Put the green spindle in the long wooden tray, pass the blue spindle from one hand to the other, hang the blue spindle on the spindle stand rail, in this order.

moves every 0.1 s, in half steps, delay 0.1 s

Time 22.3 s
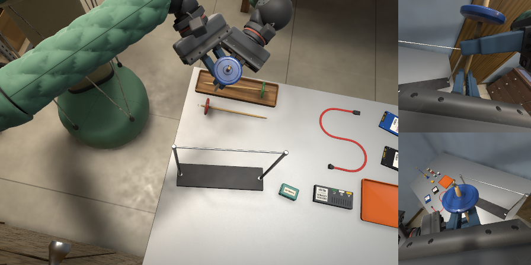C570 R519644330555564446423514438007e384615288 L514657334440532426420478555006e528676494

hold
hold
hold
L497496503500500500539
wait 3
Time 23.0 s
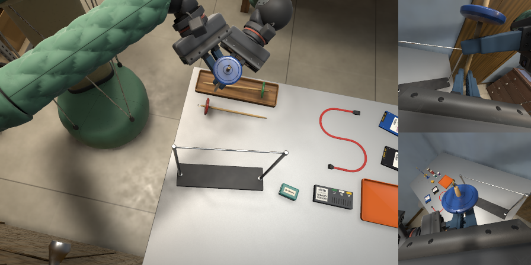C570 R519643330555564446423514438007e384615288 L514657335440532427420478555017e528676494

hold
hold
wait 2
L507492513
R496498501 L520486528499500498500
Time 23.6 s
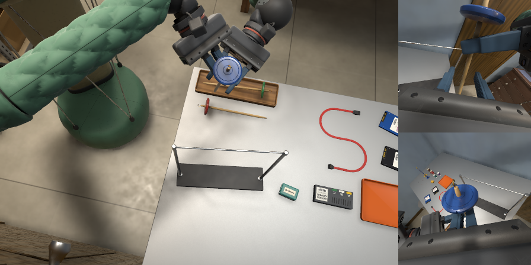C570 R519643330555564446423514438007e384615288 L514657335440532427420478555045e528676495

R497506497498504499500 L536478544
R499520488496508499500 L546474556501500498500
R500542477490516501500e520508513 L556474562503498497500
R501562465486522502500e531480517 L555476558503498495500
